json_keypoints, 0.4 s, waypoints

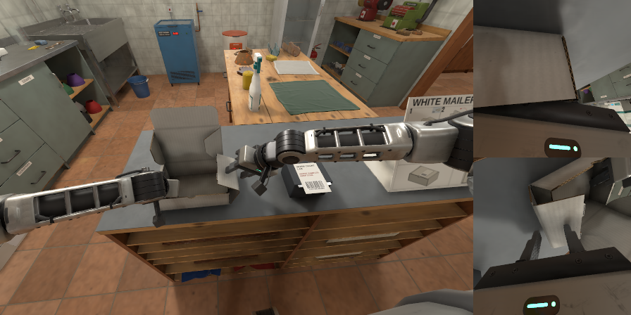R 452 -73 88, 39 51 -77, 5 82 57, 45. L 482 169 22, 57 16 -80, 6 97 24, 27. Base. Head -10 46. Camera 116 -15 504, 69 -12 -72, -17 -98 0
{"right": {"points": [405.7, -133.2, 180.4, 450.7, -99.5, 69.4, 454.1, -45.7, 106.4]}, "left": {"points": [413.0, 149.0, 118.6, 483.1, 191.1, 27.8, 480.4, 146.0, 16.7]}, "base": [0.0, 0.0, 0.000], "head": [-0.174, 0.802]}

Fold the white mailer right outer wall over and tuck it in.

{"right": {"points": [409.4, -84.3, 174.8, 454.5, -69.5, 59.8, 458.2, -10.1, 87.6]}, "left": {"points": [412.6, 150.6, 104.7, 484.0, 193.3, 15.0, 481.4, 147.6, 3.7]}, "base": [0.0, 0.2, 0.001]}
